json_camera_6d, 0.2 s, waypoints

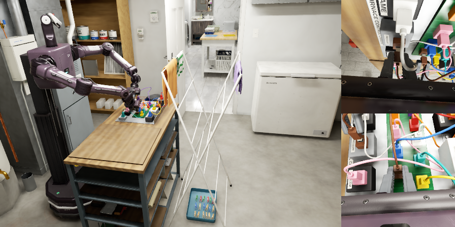R -272 -35 1936, 19 38 90, 97 7 -23, 15. L -326 -98 2029, -14 95 -29, 97 7 -23, 15. Base. Camera 848, -4 -90 -43
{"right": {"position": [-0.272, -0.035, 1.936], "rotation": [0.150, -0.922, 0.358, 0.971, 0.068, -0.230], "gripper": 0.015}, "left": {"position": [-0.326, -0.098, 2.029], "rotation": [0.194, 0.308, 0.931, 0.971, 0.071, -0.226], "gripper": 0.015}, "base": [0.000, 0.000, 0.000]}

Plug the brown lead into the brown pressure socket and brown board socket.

{"right": {"position": [-0.271, -0.033, 1.937], "rotation": [0.150, -0.922, 0.358, 0.971, 0.069, -0.230], "gripper": 0.000}, "left": {"position": [-0.327, -0.096, 2.030], "rotation": [0.194, 0.308, 0.931, 0.971, 0.072, -0.226], "gripper": 0.000}, "base": [0.000, 0.000, 0.000]}
